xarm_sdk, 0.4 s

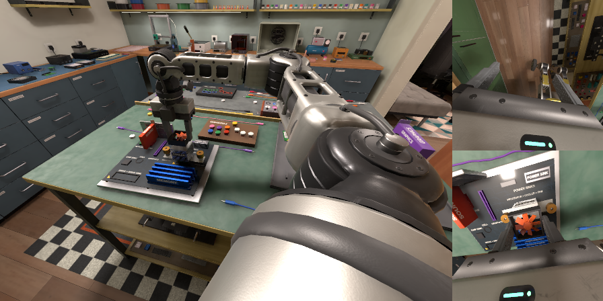R 465 -345 131, 0 0 -100, -91 -41 0, 57. L 380 384 317, 0 0 -100, 0 -100 0, 110. Base. Head -55 40. Camera 89 -70 438, 44 -63 -64, -82 -57 0
right.set_servo_cartesian([465.0, -344.6, 130.7, 179.8, -0.1, -65.7])
right.set_gripper_position(438)
left.set_servo_cartesian([380.4, 384.1, 317.3, 180.0, 0.0, 0.1])
left.set_gripper_position(850)
base.move(0.0, 0.0, 0.0)
head.move(-54.9, 39.9)

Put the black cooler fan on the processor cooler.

right.set_servo_cartesian([464.8, -344.2, 124.1, 179.8, -0.1, -65.8])
right.set_gripper_position(361)
